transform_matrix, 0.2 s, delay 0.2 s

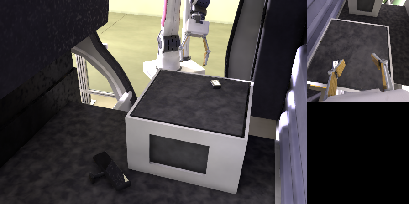R 536 -176 404, 48 -37 -80, -44 -89 15, 96. Camera 1581 -912 994, -75 39 -54, 46 89 0
matrix: 0.762 -0.436 0.479 0.536 -0.275 -0.887 -0.371 -0.176 0.587 0.150 -0.796 0.404; gripper: 0.096

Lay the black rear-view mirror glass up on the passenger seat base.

matrix: 0.651 -0.544 0.529 0.500 -0.202 -0.796 -0.570 -0.285 0.732 0.264 -0.628 0.412; gripper: 0.102
